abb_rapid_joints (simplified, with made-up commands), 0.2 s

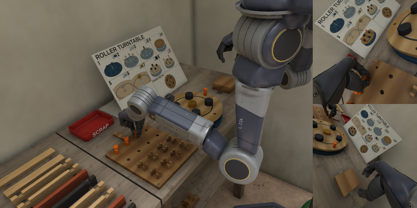R joints 35 17 -3 111 35 -106 -47, 419 -291 934, 0 0 -100, 84 54 0, 42, tips 15 18 124, 24 75 125, 6 75 125, -10 40 66, -22 39 60. L joints 62 10 -50 99 29 -70 -35, 483 251 838, 9 2 -100, -92 39 -7, 4, tips 15 -34 125, 25 -52 126, 7 -55 126, -10 -40 62, -21 -39 55. Torso joints 614. Base. Camera -106 714 1413, 61 -59 -53, -74 -67 -9
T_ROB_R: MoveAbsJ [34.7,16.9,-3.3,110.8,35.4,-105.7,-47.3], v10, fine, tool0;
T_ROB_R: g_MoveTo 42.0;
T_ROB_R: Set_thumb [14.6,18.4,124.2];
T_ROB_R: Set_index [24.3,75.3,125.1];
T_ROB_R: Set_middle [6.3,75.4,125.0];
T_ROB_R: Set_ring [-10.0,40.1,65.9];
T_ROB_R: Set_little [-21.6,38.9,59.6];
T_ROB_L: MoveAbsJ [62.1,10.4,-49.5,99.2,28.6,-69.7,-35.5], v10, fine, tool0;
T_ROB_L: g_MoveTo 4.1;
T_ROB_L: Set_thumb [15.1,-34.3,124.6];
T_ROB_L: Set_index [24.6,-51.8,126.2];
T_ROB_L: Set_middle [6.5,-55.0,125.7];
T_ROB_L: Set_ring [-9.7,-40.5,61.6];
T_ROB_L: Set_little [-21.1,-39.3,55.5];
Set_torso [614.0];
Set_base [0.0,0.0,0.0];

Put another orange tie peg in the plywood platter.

T_ROB_R: Set_thumb [14.0,18.2,124.2];
T_ROB_R: Set_index [24.0,74.7,125.1];
T_ROB_R: Set_middle [6.1,75.5,124.7];
T_ROB_R: Set_ring [-10.0,40.2,65.9];
T_ROB_R: Set_little [-21.4,38.9,59.6];
T_ROB_L: MoveAbsJ [62.1,10.5,-49.5,99.2,28.7,-69.8,-35.4], v10, fine, tool0;
T_ROB_L: g_MoveTo 0.0;
T_ROB_L: Set_thumb [15.9,-42.1,122.5];
T_ROB_L: Set_index [23.3,-48.0,124.8];
T_ROB_L: Set_middle [6.2,-50.3,123.7];
T_ROB_L: Set_ring [-9.7,-40.5,59.1];
T_ROB_L: Set_little [-21.0,-40.2,54.0];
Set_base [0.1,0.0,0.0];
